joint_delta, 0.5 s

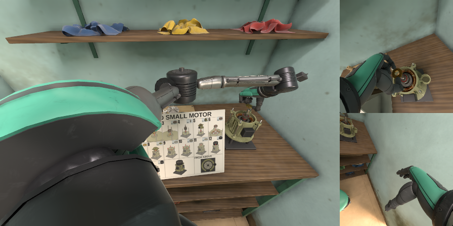R joints 114 105 -59 127 -72 100 -161, 259 -376 481, 0 0 -100, 99 14 0, 96, tips 15 -12 123, 21 106 124, 4 106 125, -13 107 122, -28 104 102. L joints 82 31 -80 69 43 -96 109, 634 263 233, 17 -5 -98, -30 -95 0, 17, tips 18 -25 107, 17 -68 108, 6 -44 66, -10 -42 58, -22 -41 53. Torso joints 416. Base. Head 57 39. Camera 50 71 587, 42 65 -63, 84 -55 -1

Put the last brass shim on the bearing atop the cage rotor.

L499491500488498506494485t500497499i500503499m500501502r500500501l501500500 B500500500 E500500
